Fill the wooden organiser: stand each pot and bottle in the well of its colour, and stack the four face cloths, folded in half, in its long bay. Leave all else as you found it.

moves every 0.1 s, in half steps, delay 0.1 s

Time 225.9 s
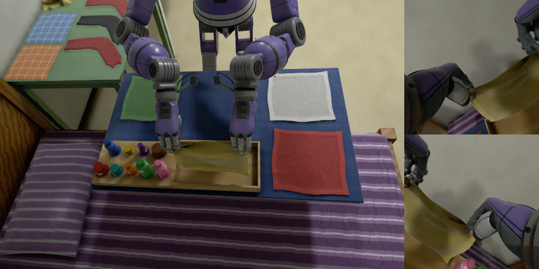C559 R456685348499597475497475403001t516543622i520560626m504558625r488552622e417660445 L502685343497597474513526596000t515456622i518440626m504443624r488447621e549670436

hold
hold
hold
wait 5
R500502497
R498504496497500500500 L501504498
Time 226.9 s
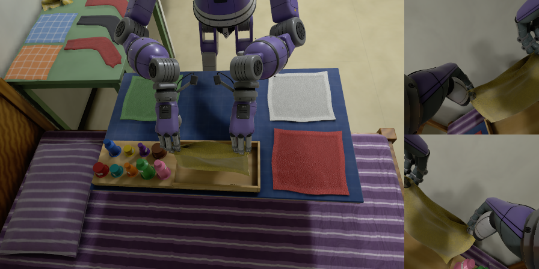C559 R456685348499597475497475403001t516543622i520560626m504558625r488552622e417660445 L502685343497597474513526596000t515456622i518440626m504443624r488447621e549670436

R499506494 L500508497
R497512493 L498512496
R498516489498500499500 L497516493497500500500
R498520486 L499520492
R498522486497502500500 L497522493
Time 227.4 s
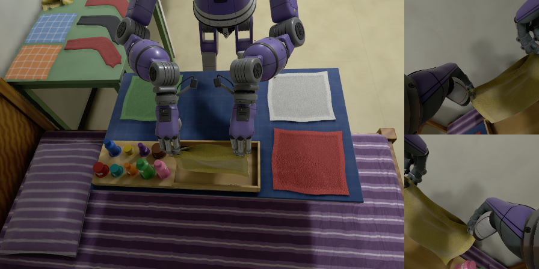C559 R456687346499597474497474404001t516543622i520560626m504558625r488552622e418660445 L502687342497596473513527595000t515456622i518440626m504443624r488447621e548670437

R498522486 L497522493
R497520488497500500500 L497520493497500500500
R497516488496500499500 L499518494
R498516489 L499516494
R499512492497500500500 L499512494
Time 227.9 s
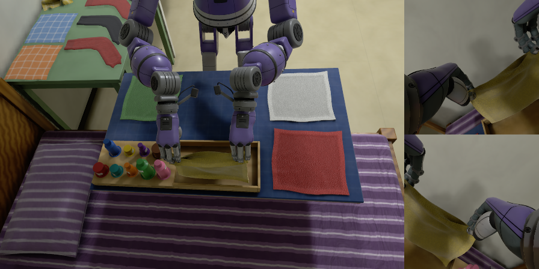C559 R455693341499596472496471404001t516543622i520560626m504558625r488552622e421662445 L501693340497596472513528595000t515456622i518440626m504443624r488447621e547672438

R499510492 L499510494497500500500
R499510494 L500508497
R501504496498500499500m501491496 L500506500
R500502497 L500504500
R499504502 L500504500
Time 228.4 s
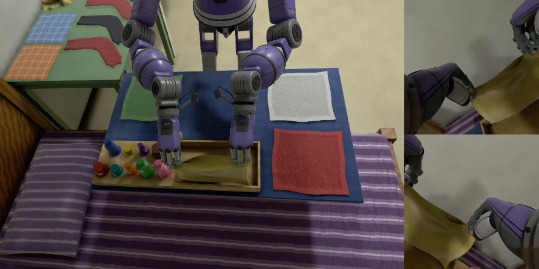C559 R455696340499595470497470405001t516543622i520560626m504558625r488552622e422663444 L501695339496596471513529595000t515456622i518440626m504443624r488447621e546672438

R499504504 L500506503
R500508507502500501500 L501510506502500501500
R502512511 L501512508503500500500
R502516518503500500500 L502514514503500500500
R501516523 L502516518503500500500
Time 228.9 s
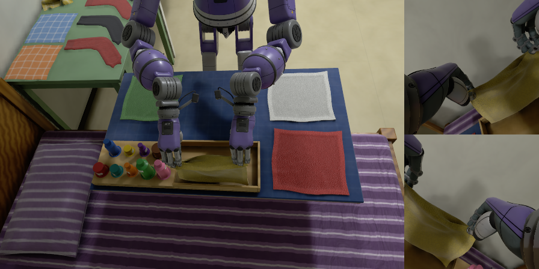C559 R455697341499596471497471404001t516543622i520560626m504558625r488552622e421664445 L501698340496596472513528595000t515456622i518440626m504443624r488447621e547673439

R501512526503500500500 L501514523503500500500
R502512528504500501500 L501512526504500501500
R502510528504500501500 L503510527506500499500
R503510527504500501500 L503510527
R503512527506500499500 L503512527503500500500
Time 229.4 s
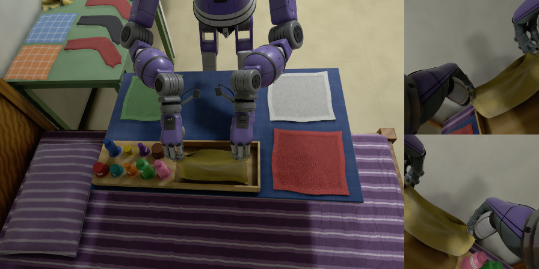C559 R456701349499596474497474404001t516543622i520560626m504558625r488552622e418668449 L501701347496597475513525596000t515456622i518440626m504443624r488447621e549677442

R502512528e483504513 L502514524504500501500
R501514526503500500500 L501514523506500499500
R502514524503500500500 L501516523
R502518524503500500500 L502520521503500500500
R501518523503500500500 L503520520503500500500
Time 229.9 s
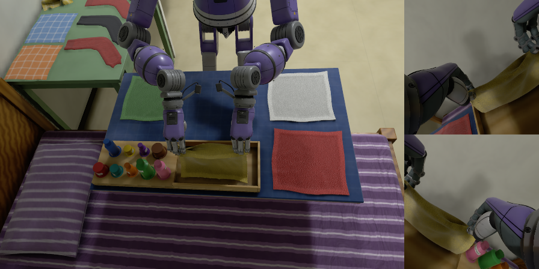C559 R457705356499597477496477403001t516543622i520560626m504558625r488552622e414670453 L502705354497598478513522597000t515456622i518440626m504443624r488447621e551681446

R501520523503500500500 L502520518503500500500
R501522523504500501500 L502520518503500500500
R502522521 L502522518
R502522518503500500500 L503522517503500500500
R502526518503500500500 L501524516
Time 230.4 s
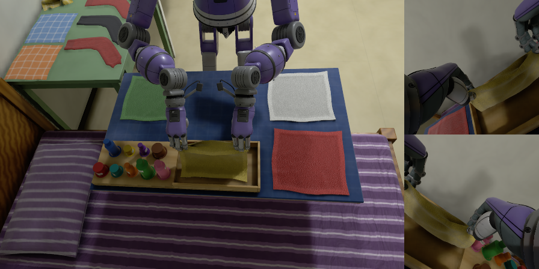C559 R457711363499598480496480402001t516543622i520560626m504558625r488552622e412674457 L503711360497598481513520597000t515456622i518440626m504443624r488447621e553685451

R501524516503500500500 L499524514503500500500e509506509
R501526516504500501500 L499526514503500500500
R502526514 L502526514504500501500
R502526511503500500500 L502524511504500501500
R500524510503500500500 L501522508503500500500
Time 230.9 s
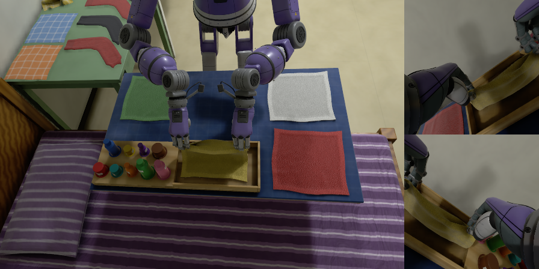C559 R458718367499598483497483402001t516543622i520560626m504558625r488552622e412677460 L503718364497599484513516598000t515456622i518440626m504443624r488447621e555687453

R500522510503500500500 L501522508
R501518508503500500500 L500518507503500500500
R501514506 L501514506
R499512504 L499510504
R500508503502500501500 L500508503
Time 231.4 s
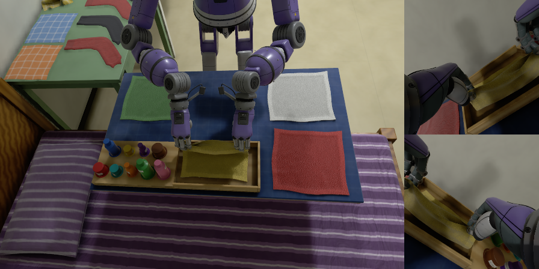C559 R458723369500599485496485401001t516543622i520560626m504558625r488552622e413678462 L503723366498599486514514598000t515456622i518440626m504443624r488447621e555688455

R499504502
hold
L500500500
R500500500
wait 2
R498502499 L500502500
R500504497 L500504497
R500506493498500499500 L499506494
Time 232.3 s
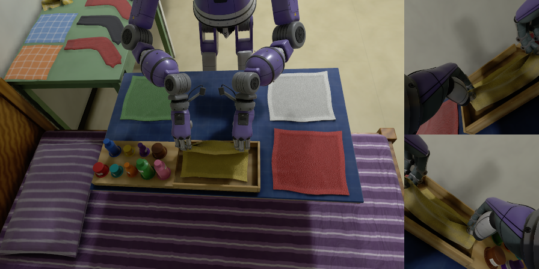C559 R458724370499599485497485401001t516543622i520560626m504558625r488552622e413678462 L503724366498599486514514598000t515456622i518440626m504443624r488447621e554688455

R498508489 L500508490
R498514486498500499500 L499514487497500500500
R497516483497500500500 L498518486
R500518483497500500500 L498518486497500500500
R499518484497500500500 L498516486496502499500
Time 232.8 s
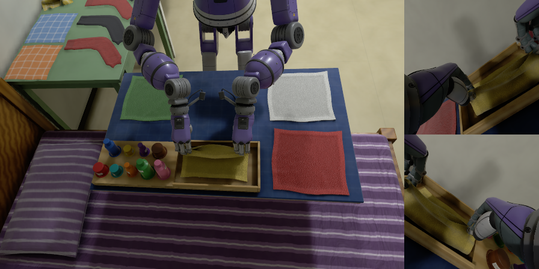C559 R457727366499599484497484401001t516543622i520560626m504558625r488552622e415679461 L503728363498599485514515598000t515456622i518440626m504443624r488447621e553688455

R499520484496500499500 L498520486
R499518484 L499520487497500500500
R499520487497500500500e509498494 L498520489
R498520489497500500500 L500520490497500500500
R499518492 L499516492497500500500
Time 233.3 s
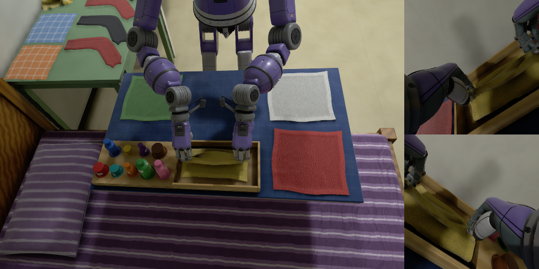C559 R457733362500598481497481402001t516543622i520560626m504558625r488552622e418679459 L502733359497598482514518597000t515456622i518440626m504443624r488447621e550688454

R499514492497500500500 L500514493497500500500
R499510492 L500510493
R499508494498502499500 L499508494
R500504497 L500504497497500500500
R500504500 L500504500
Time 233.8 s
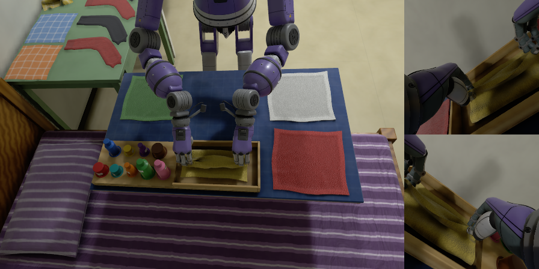C559 R457736360500598480496480402001t516543622i520560626m504558625r488552622e421679458 L502736357497598481514520597000t515456622i518440626m504443624r488447621e549687453

hold
hold
hold
Rt502521490i500482493m501493497r500502500 Lt503480490i502518493m500505497r500498501
Rt500504498i501494497m500502499r500509500 Lt501497498i502506497m500497500r499491501
Rt499484502i501508499m500512500r500517501 Lt500516502i502492499m500488501r500487500
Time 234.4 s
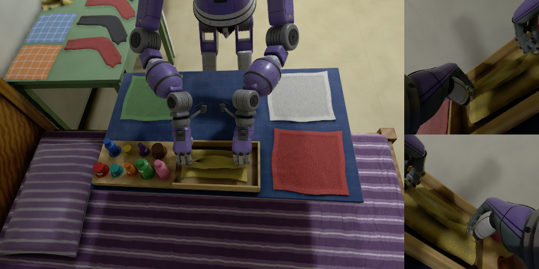C559 R457737360500598479496479402001t516543622i520560626m504558625r488553622e421680458 L502737357497598480514521597000t516456622i520440626m504442624r488445622e548688453

Rt499477502i501513499m500513500r500518500 Lt499523503i501487500m500486501r500484500
Rt499476502i500514500m500512501 Lt499525503i501486501m500487501r500488500
Rt500488501i500507501r500506499 Lt500513501i500493500m500494500
Rt500497500i500502500m500502500 Lt500503500r500497500
Ri500499500 Lm500501500
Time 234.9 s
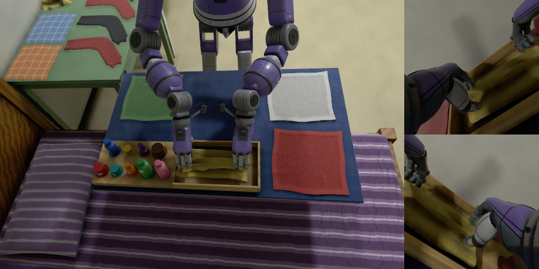C559 R457737360500598479496479402040t515519624i521574626m504573625r487573622e421680458 L502737357497598480514521597040t515481625i521426625m504426625r487427622e548688453

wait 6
R501498498t500497500i500504500m500504500r500503500 L500498500t500503500i500497501m500496500r500496500
R501494498 L501494498
R500488500r500503500 L501488498
R500480500499498502500 L501480498i500499500
R500472500 L500472500500498500500
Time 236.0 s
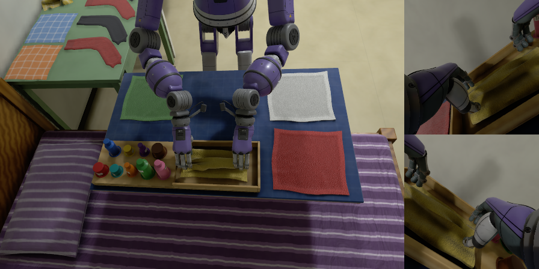C559 R457734360499598479497479402045t515517624i521577625m504577625r487577621e420679458 L502734357497598480514521597045t515483624i521423626m504423625r487423622e549687453

R500464500 L500464500
R499460504 L502460501
R500458510 L504458505
R499464514 L505464511
R498470516 L503470512
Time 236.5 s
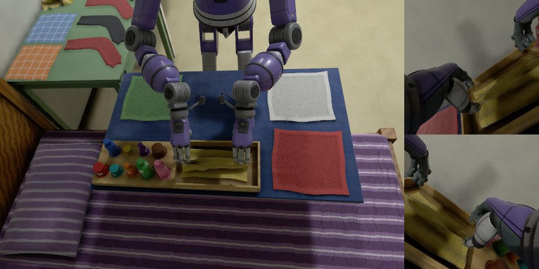C559 R457724361499598479497479402045t515517624i521577625m504577625r487577621e417678458 L503725358497598479513521597045t515483624i521423626m504423625r487422622e551687453

R499476514 L502476511e514496498
R497480510 L501480508
R500486507 L501484506
R501492506 L502492504
L500496503
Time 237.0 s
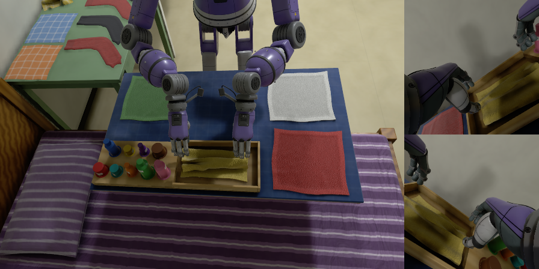C559 R457719364499598479497479402045t515517624i521577625m504577625r487577621e413677460 L503719360497598479513521597045t515483624i521423626m504423625r487422622e554686453

Re496494495 L500498500
hold
hold
R500500500
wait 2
R500504500502500501500t500498500i500501500m500501500r500501500 L500504500503500500500t500502500i500499500m500499500r500499500
R501508498503500500500 L500508497
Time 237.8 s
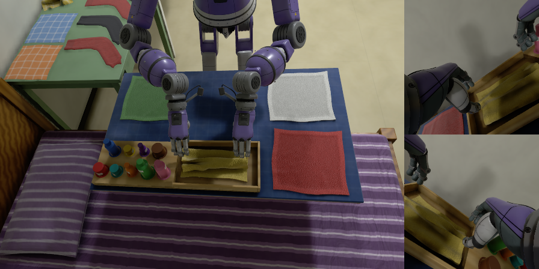C559 R456719364499598479497479402045t515517624i521577625m504577625r487577621e413676460 L503719360497598480513520597045t515483624i521423626m504423625r487422622e554686453

R501514496506500499500i500501500r500501500 L498516496503500500500m500499500
R499522494507500500500 L498524496506500499500
R500532493509500501500 L499532492511500498500
R501538491510500500500 L497538488511500498500
R500540490511500498500 L497540488511500498500
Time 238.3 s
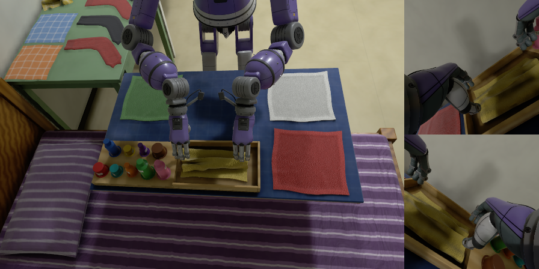C559 R457724364499599485497485401048t515515624i521578625m504578625r487578621e415676458 L503724359498599485514515598048t515485624i521422626m504422625r487422622e552685451

R501540491513500499500 L497540490511500498500
R500534493510500500500 L499534492510500500500
R502530494508500499500 L496530492508500499500
R499524494507500500500 L497524493507500497500
R499518494504500501500 L499518494506500499500
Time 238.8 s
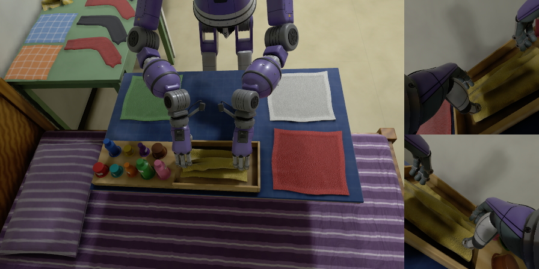C559 R457735362500600496497496400048t515515624i521578625m504578625r487578621e423675453 L502735357500600496514504599048t515485624i521422626m504422625r487422622e545682446

R500512497503500500500 L500512497
R501508498503502500500 L500508497502500501500
R500506500 L500508500
R500508500 L500506500t500499500i500501500r500501500
R500508500 L500508503t500494500i500503500m500502500
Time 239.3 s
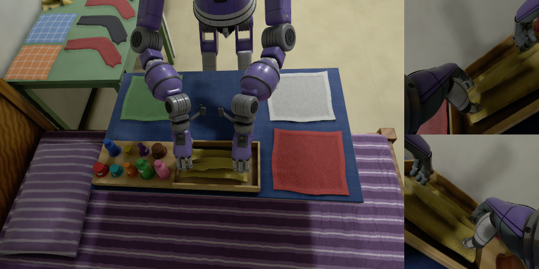C559 R457737361500600498496498400048t515515624i521578625m504578625r487578621e425675453 L502738356500600498514502599048t515485624i521422626m504422625r487422622e543681446

R500506500 L499506504t500497500r500503500
R500508500 L499506504t500495499i500503499r500507500
R500508500 L501506506t501486497i500509498m500505499r500507500
R500506500 L501508506t502475494i500515497m500508498
R500504500 L501506506t503471491i500517496m500510497r500503500
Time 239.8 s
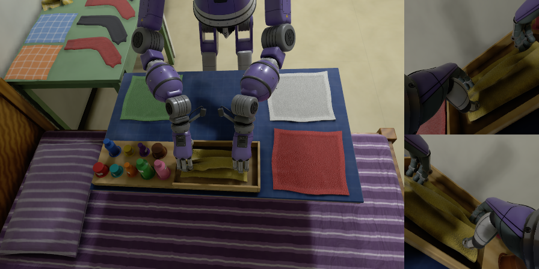C559 R457740361500600498496498400048t515515624i521578625m504578625r487578621e425676453 L502739357500600498514502599035t515476623i521428625m504425625r487428622e544682446

R500506500 L501506506i499513497m500509498r500505500
R500506500 L501506506t500493498m500506500r500506500
R500506500 L500506503t500499501i500505500r500506500
R500506500 L502504501t499502502i500503500m500501501r500505500
R499506502 L500504500t499504502i500502500r500504500
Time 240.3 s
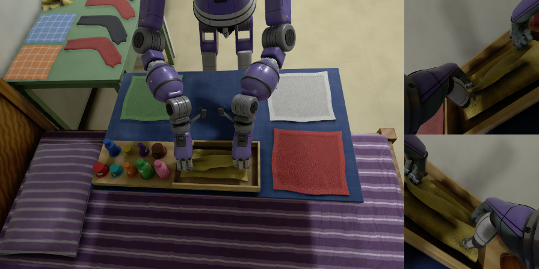C559 R457741361500600498496498400048t515515624i521578625m504578625r487578621e426676453 L502741358500600498514502599004t517457620i520439623m504437623r487436622e544683447

R499506502m500501500 L500504500t499505502i500501500m500501501r500504500
Ri500501500 Lt499505502i500500501m500500501
R500506500t500500501m500501501 Lt499506502i500499501
Lr500502500
hold
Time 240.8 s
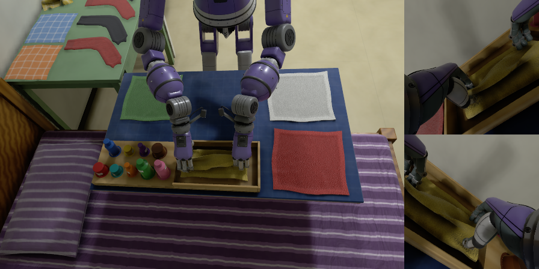C559 R457741361500600498496498400048t515515624i521578625m504578625r487578621e426676453 L502741359500600498514502599010t516463623i521440625m504437624r487441622e544683448

L500504500t500504501
hold
Rt501499500i500502500m500502500r500502500
L501504498t500505502i500498501m500499501r500498500
R498506499t501497500i500503500m500504500r500502500 L501504496t500507502i500496501m500498501r500494500
R500506497i500503500 L499504494t499510502i500493501m500495501r500492499
R500506497t501496499i500504500m500504500r500502500 L499504494t499507501i501496500m500498500
R500506497t501496499i500504500m501504500 L501504496t499513501i500493500m500494500r500491500
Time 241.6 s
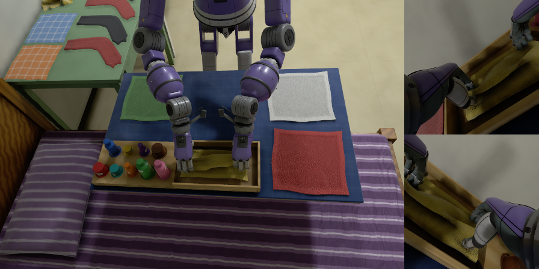C559 R457741361500600498496498400051t515514625i521580625m504580625r487581621e427676452 L502741358500600498514502599019t515468624i521435626m504434625r487436621e543682447

R500506497t501495499i500505500m501505500r500502500 L501504496t499508501i500499500m500499500r500498500
R500504497t501495500m500506501r500502500 L501504496t499514500i500495500m500494500r500494500
R500504497t501494501i500505500m500506501r500503500 L499504494t500510500i500499500m500499500r500499500
R500506497m500505501 L499504494t500515500i500493500m500493500r500493500
R500506497t501494500i500504500m500506500r500502500 L501504496t500510500i500497500m500498500r500497500
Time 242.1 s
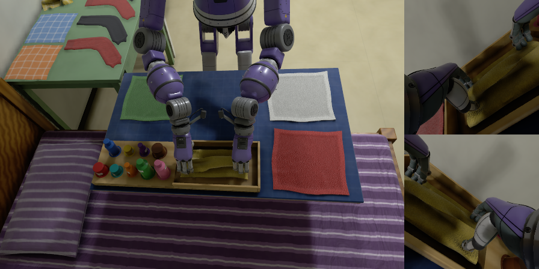C559 R457741360500600498496498400059t515510624i521585625m504584625r487584621e427675452 L502741356500600498514502599035t515479624i521430625m504429625r487429621e542681446

R500506497t501494500 L501504496t500513500i500492500m500493500r500493500
Rt501493500i500503500m499506500r500502500 L501504496t499508500i500497500m500497500r500497500
R498504499 L501504496t499512500i500492500m500492500r500492500
R498504499t501493500i500502500r500503500 L501504496t499507500i500497500m500496500r500497500
R500506497t501494500i500501500m500499500 L501504496t499510499i500493500m500493500r500493500
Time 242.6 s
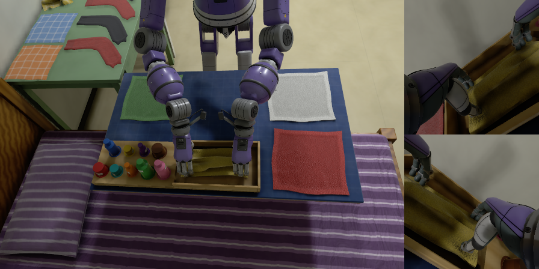C559 R457741359500600498496498400070t516505624i521589625m504591625r487587621e428675451 L502741355500600499514501599059t515493624i521420626m504420625r487419622e541680444

R500504497t501494500r500502500 L499504494i500496500m500496500r500496500
R498504499i500499500m500498500 L499504494t499509499i500493500m500493500r500493500
R498504499t500496500i500501500m501500500r500502500 L501504496
R498504499i500501500 L501504496t500507500i500494500m500494500r500494500
R498504499t499497500m500502500r500502500 L501504496t500506500i500495500m500495500r500495500
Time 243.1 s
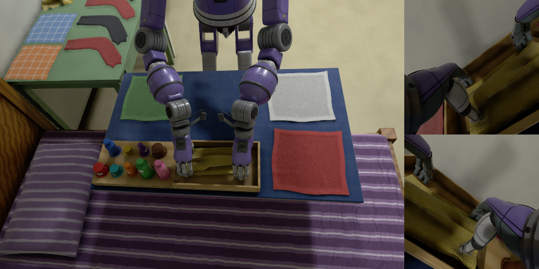C559 R457741358500600499496499400074t516501624i521590625m504589625r487589621e429675451 L502741353500600499514501599074t515501623i521412626m504412625r487411622e540679443

R500504497i500501500 L501502496t500506500i500495500m500495500r500495500
Rt499499500 L501502496
R498504499t499499500i500499500m500499500r500499500 L500504497t499502500
Rt499506500i500496500m500498500r500494500 Lt499500500
Rt500512501i500493501m500496500 Lt499498501
